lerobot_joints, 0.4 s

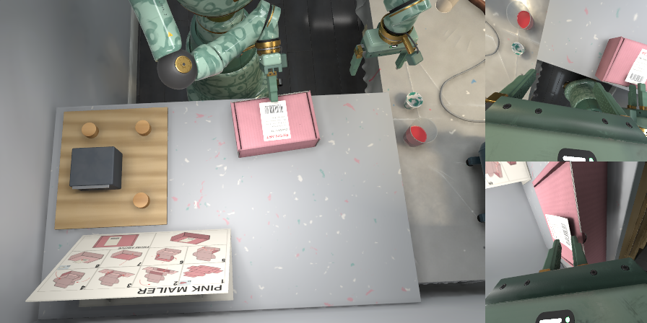R joints 73 17 -107 113 75 -145 -88, 453 -101 102, 73 -35 -58, -52 26 -81, 20. L joints 73 18 -52 77 108 -135 70, 572 128 215, 12 -6 -99, -43 -90 0, 110. Torso joints 378. Base. Camera 778 -416 1086, -21 13 -97, 57 82 -1
{"right_j1.pos": 73.2, "right_j2.pos": 16.9, "right_j3.pos": -106.9, "right_j4.pos": 112.8, "right_j5.pos": 75.4, "right_j6.pos": -145.5, "right_j7.pos": -87.9, "right_grip.pos": 18, "left_j1.pos": 73.2, "left_j2.pos": 18.0, "left_j3.pos": -51.7, "left_j4.pos": 77.3, "left_j5.pos": 107.8, "left_j6.pos": -134.5, "left_j7.pos": 69.9, "left_grip.pos": 100, "t1.pos": 378.4, "forward.pos": 0.0, "left.pos": 0.0, "turn_left.pos": 0.0}

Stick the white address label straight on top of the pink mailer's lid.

{"right_j1.pos": 84.2, "right_j2.pos": 12.8, "right_j3.pos": -106.9, "right_j4.pos": 109.8, "right_j5.pos": 100.8, "right_j6.pos": -142.3, "right_j7.pos": -73.2, "right_grip.pos": 18, "left_j1.pos": 73.3, "left_j2.pos": 18.0, "left_j3.pos": -51.7, "left_j4.pos": 77.3, "left_j5.pos": 107.9, "left_j6.pos": -134.6, "left_j7.pos": 69.9, "left_grip.pos": 100, "t1.pos": 377.9, "forward.pos": 0.1, "left.pos": -0.1, "turn_left.pos": 0.0}
